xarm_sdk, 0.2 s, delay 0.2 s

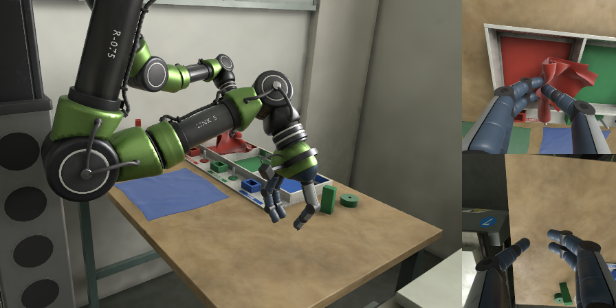R 298 -319 138, 0 0 -100, -17 98 0, 28, tips 0 -23 145, 12 22 147, -12 22 147. L 611 306 84, 0 -1 -100, 0 -100 1, 0, tips 0 12 143, 12 -1 145, -12 -2 145. Base. Camera -191 -777 513, 56 75 -35, 81 -59 4
right.set_servo_cartesian([297.9, -318.7, 138.0, -179.9, -0.1, -170.0])
right.set_gripper_position(189)
right.move_thumb(0.0, -23.2, 145.3)
right.move_index(11.5, 21.7, 146.8)
right.move_middle(-11.5, 22.1, 146.6)
left.set_servo_cartesian([610.7, 306.1, 83.6, 179.6, 0.0, 0.3])
left.set_gripper_position(0)
left.move_thumb(0.0, 11.6, 143.2)
left.move_index(11.5, -1.3, 144.8)
left.move_middle(-11.5, -2.1, 144.6)
base.move(0.0, 0.0, 0.0)

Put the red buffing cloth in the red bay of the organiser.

right.set_servo_cartesian([297.9, -318.7, 138.0, -180.0, -0.1, -170.0])
right.set_gripper_position(194)
right.move_thumb(0.0, -23.4, 145.3)
right.move_index(11.5, 22.2, 147.2)
right.move_middle(-11.5, 22.4, 147.0)
left.set_servo_cartesian([610.0, 345.5, 43.2, 179.8, -0.1, 0.3])
left.move_thumb(0.0, -10.8, 131.2)
left.move_index(11.5, 15.6, 135.0)
left.move_middle(-11.5, 13.6, 136.1)
